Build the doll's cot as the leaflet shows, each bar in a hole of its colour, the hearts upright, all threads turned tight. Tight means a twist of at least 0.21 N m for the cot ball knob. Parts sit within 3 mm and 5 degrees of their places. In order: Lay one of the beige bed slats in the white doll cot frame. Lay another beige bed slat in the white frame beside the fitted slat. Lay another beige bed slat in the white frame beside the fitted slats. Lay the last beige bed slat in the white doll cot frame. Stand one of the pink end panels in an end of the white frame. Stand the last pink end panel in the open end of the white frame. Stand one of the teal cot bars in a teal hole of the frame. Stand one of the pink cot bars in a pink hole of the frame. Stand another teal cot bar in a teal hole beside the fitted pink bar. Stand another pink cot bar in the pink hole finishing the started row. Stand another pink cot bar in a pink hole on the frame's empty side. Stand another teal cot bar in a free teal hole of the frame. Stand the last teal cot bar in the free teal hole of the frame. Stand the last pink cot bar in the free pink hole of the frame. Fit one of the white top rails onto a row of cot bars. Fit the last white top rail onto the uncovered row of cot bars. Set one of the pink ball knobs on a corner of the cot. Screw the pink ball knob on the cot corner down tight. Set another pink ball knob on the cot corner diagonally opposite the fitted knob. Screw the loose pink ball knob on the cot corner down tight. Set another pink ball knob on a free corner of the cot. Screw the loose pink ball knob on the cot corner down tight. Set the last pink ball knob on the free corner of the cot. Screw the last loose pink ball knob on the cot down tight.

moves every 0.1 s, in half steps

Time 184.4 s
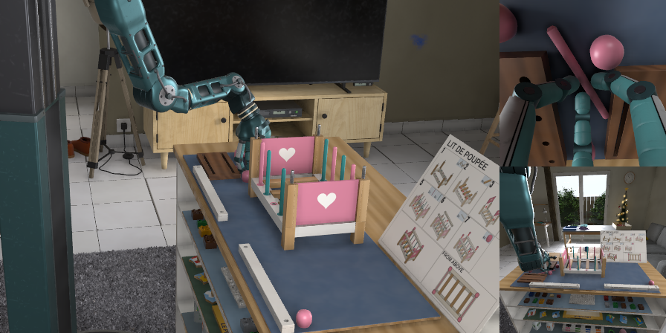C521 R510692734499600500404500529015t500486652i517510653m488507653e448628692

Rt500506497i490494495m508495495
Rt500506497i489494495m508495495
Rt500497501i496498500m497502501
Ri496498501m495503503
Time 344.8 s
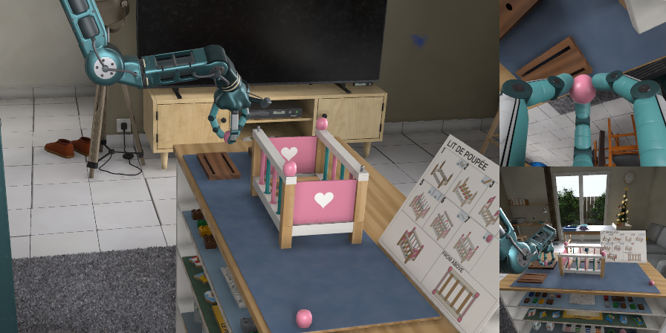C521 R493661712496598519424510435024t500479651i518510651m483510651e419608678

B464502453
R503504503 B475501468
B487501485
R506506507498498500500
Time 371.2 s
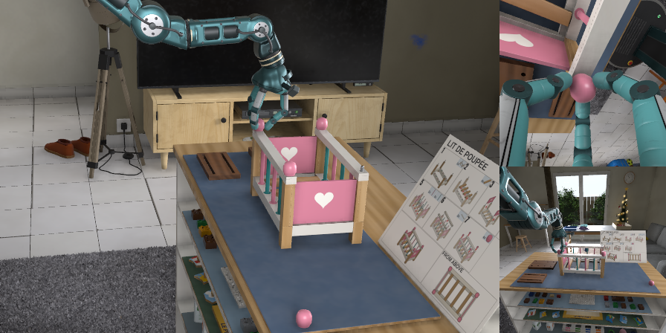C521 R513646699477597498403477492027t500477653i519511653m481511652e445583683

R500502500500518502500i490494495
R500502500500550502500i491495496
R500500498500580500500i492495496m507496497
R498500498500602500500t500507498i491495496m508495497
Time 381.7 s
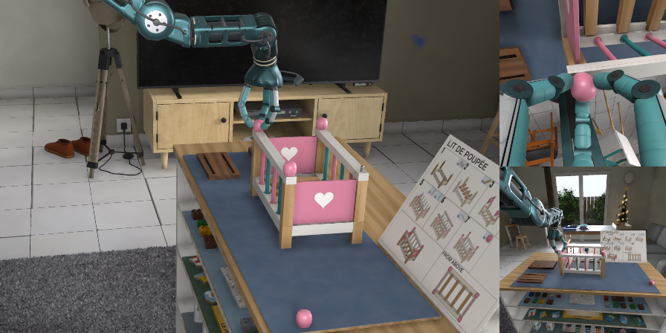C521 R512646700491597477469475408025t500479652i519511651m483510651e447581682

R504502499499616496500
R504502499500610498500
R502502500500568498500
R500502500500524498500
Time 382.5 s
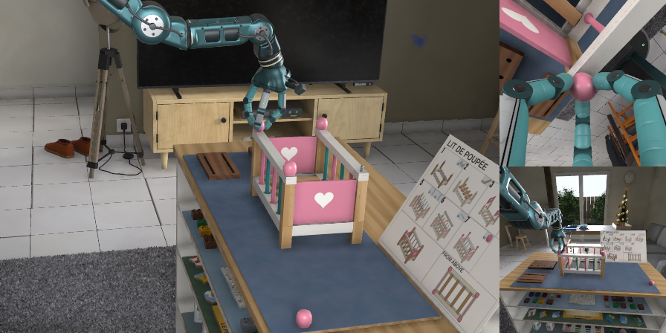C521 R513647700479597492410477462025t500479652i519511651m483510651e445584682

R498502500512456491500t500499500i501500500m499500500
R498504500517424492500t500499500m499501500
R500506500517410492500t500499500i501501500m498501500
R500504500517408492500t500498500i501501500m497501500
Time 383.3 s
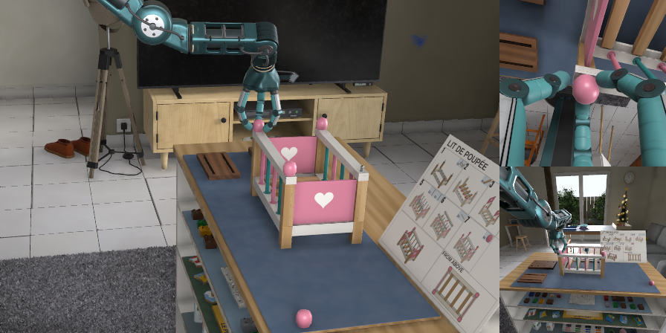C521 R512647700497600498500498400033t500475652i523513652m480511652e449580675

R502502500505448495500
R502502500502482498500
Rt500499500m498501500
R500502502500500500500i500500501
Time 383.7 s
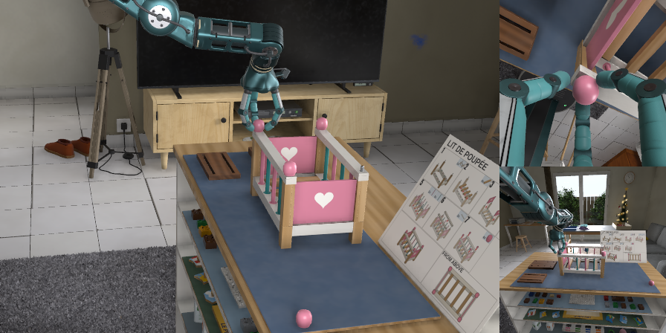C521 R512647700500600500524500403033t500475652i523513651m480512652e452576675

Rt500502500m501499501
Rt500505500i498499501m503498501
Ri497498500
Rt500503500i496498500
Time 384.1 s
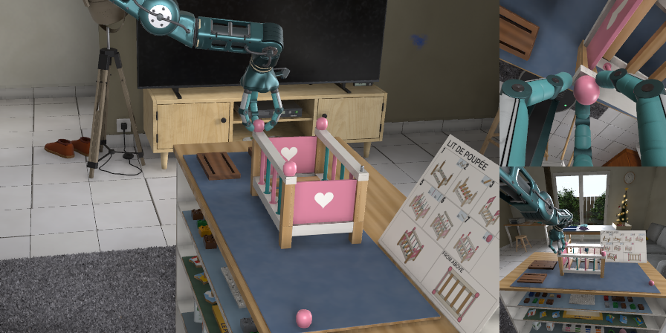C521 R512647700500600500524500403030t500478652i522513653m481511653e452576675

Rt500502499i497498499m504498498
Rt500508496i488493494m513493493
R502504500500502500500t500515493i479488489m521488488
R502502500500516500500t500519490i473484483m527484482
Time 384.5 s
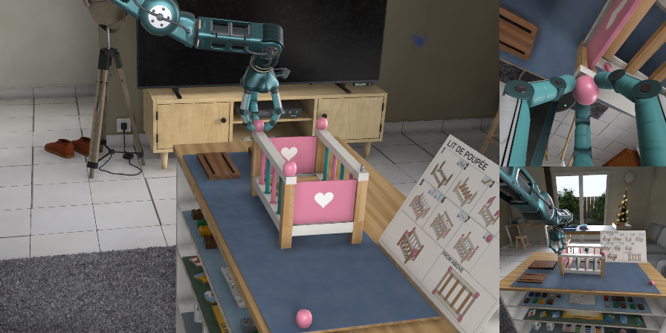C521 R512647700500600500523500403024t500483650i520512652m483510652e452576675

R504502499500536500500t500518490i472484482m528484481
R503502497500558500500t500517491
R503502497500576500500t500516492i474485484m526485483
R502502498500584500500
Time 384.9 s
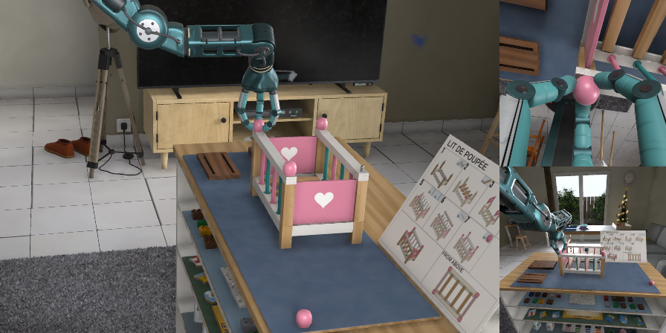C521 R512647700500600500491500400023t500484650i520512652m483510651e444586674

R501502496500586500500t500515492
R499502496500586498500i475486485m525486484
R499502496498586498500i476486486m524487485
R498502498498586500500
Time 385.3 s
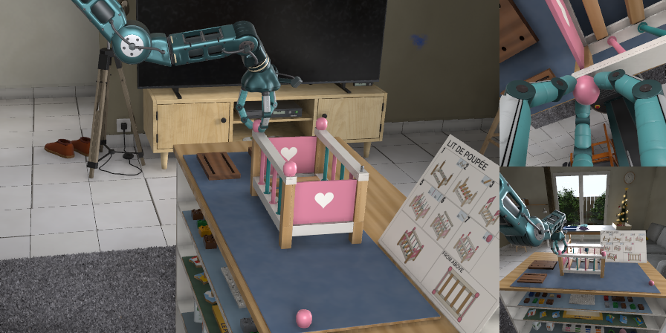C521 R513647700500600500428500431023t500483650i520512652m483510652e435594676

R498502498500582500500t500514493i476487486m524487485
R498502498500552498500i476487486m524487485
R498502500i476487486m524487485
R498502500500504500500t500513493m523488486
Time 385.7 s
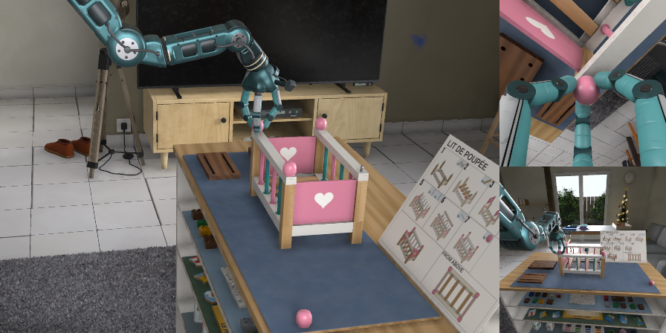C521 R513647700501600500407501463023t500484650i520512652m483510651e432596678

Ri476487486m523488486
hold
Rt500509495i482490491m518491490
R498500498498498500500t500503499i493496498m506497498
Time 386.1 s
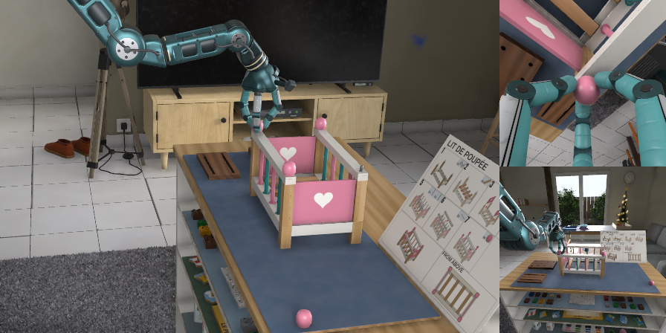C521 R513647700500600500407500462023t500484650i521512652m483510652e432596678

R498502498498488500500t500499500i501500500m499500500
R500502498500456502500t500499500
R500502498500424502500t500498500i501501500m499501500
R500502498500408500500t500498500i501501500m498501500
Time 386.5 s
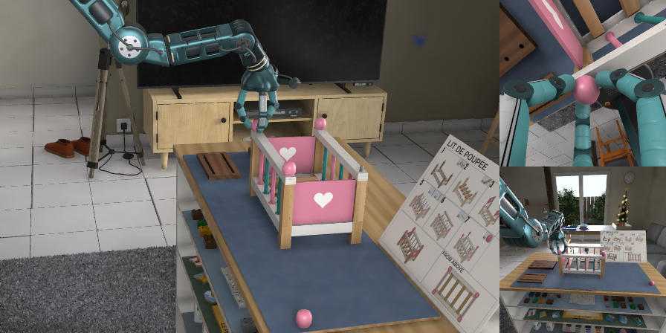C521 R512647699499600499430499429028t500481651i522513652m481511652e434594676

R502502500502404500500t500498500i502501500
R502502500502406500500m498501499
R502502500500406500500i500500499
R502502500500406500500i498499499m500500499
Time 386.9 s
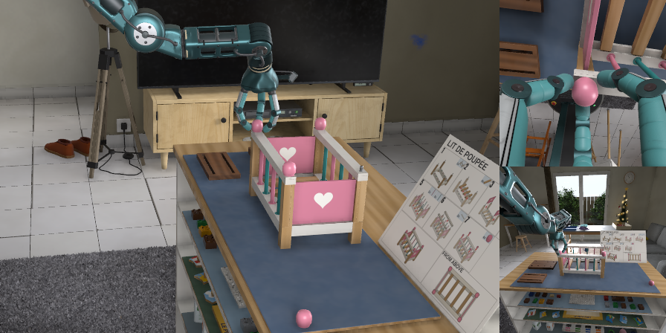C521 R512647699500600499493499400032t500479651i523514652m479512652e444586674

R502502502502412500500i498499500
R502500502502444500500
Rm501499500
Rm502499500
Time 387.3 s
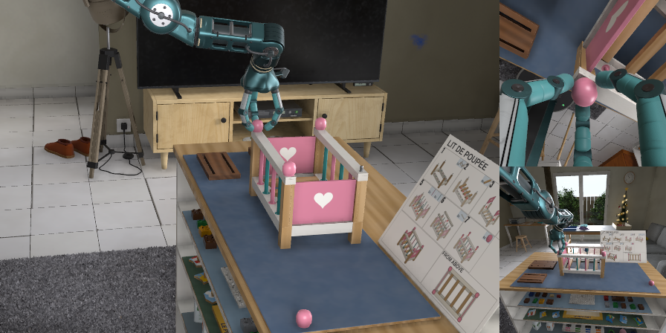C521 R512647700500600500527500404031t500479651i522513652m478513652e453575675

hold
Rm502499500
hold
R504504501
R506504501
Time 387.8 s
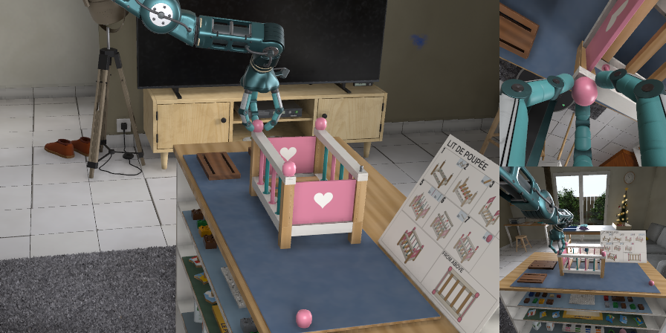C521 R512647700500600500526500404030t500479651i522513652m479512652e453575675

R504504501
Rm502499499
hold
hold
Rt500500502i496498501m500500501
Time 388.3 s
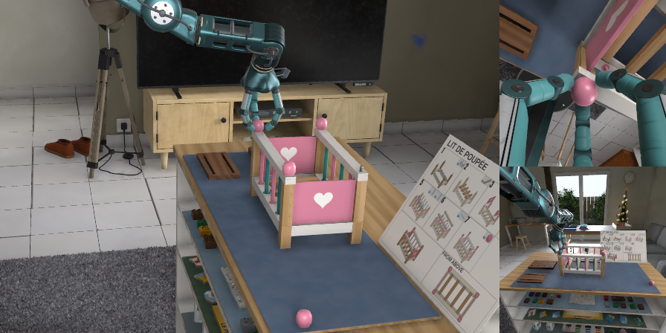C521 R512647700500600500526500404030t500479651i522513652m479512652e454574675

Rm499501501
Rt500498501i499499500
Rt500505498i493496496m508495497
R502504500500506500500t500511495i485491492m517490492
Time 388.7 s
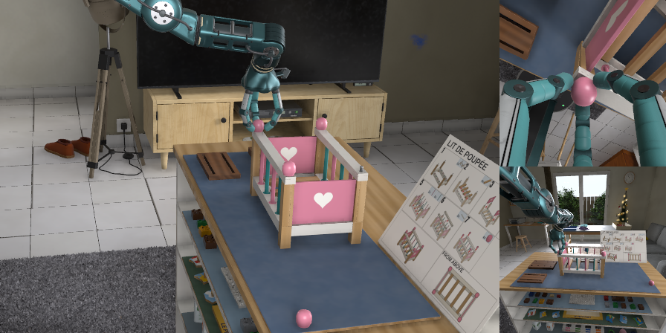C521 R513647700500600500526500404029t500479652i519511653m479512653e454574675

R504504499500522500500t500517492i478487487m524486487
R504502501500538500500t500518490i476486484m526485484
R502502502500550500500t500517491i478487486m524486485
R502502502500558500500t500516492i479488488m523487487
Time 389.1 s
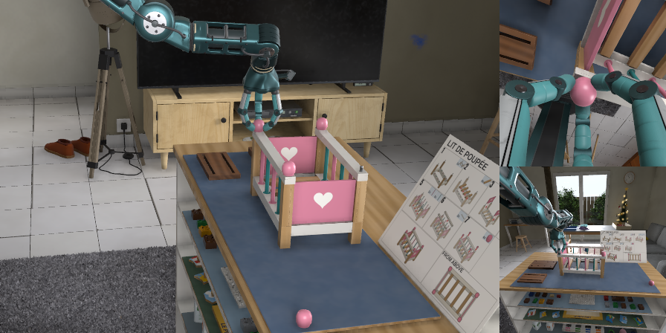C521 R513648700500600500501500400023t500482651i517510651m481511652e449581674

R502502500500560500500i480488488
R500502500500560500500
R500502500500560500500m522487487
R498502498500560500500
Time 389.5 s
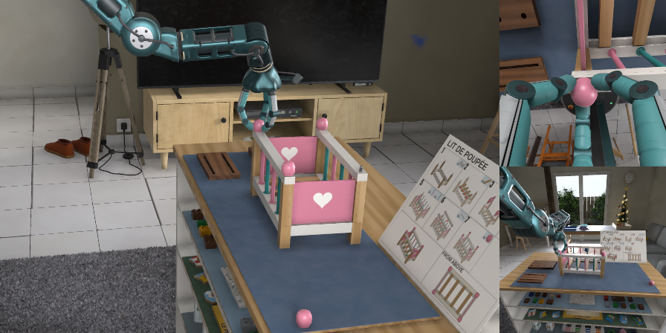C521 R513647700500600500459500409023t500483651i517510651m480511652e441589675

R498502498500560500500t500512494i481489489m522487487
R498502500500560500500t500512494i482490490m521488488
R498502500500560500500
R500504500498560500500t500514493i481489489
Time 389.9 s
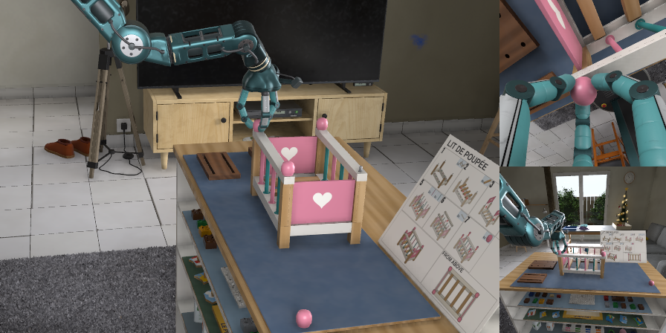C521 R513647700500600501424500435024t500482651i517510651m481511652e435594676

R498504500498558500500
R498502502500548500500m522487487
R500502502500526500500t500514493i480489488
Rt500516492i479488487m523487486
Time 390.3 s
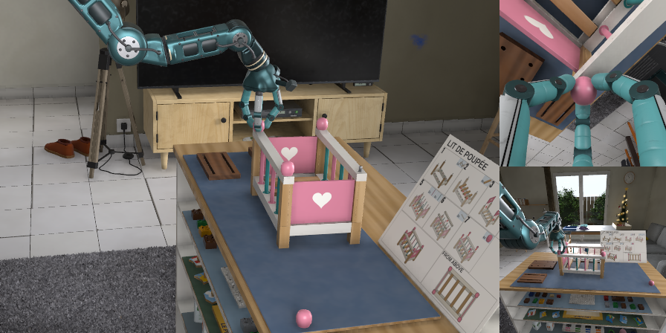C521 R513647700500600500407500463023t500481651i517510651m482511652e433595678

Ri478487487
Rt500517491i478487486m524486485
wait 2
R496502499
hold
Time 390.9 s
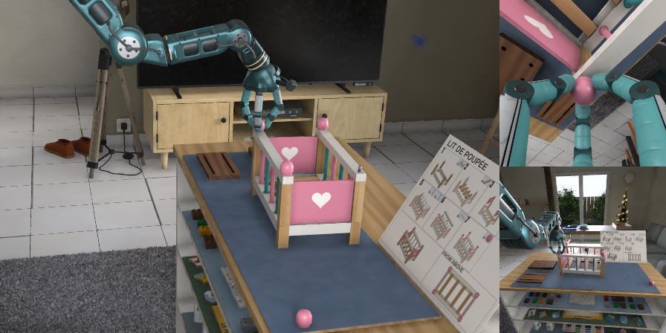C521 R513647700500600500407500462023t500481651i517510651m482511652e433595678

R496502499
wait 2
R498502498t500514493i481489489m519489489
Rt500506498i493496497m508496497
Rt500499500i501500500m499500500
Rt500499500
Rt500499500i501501500m499501500
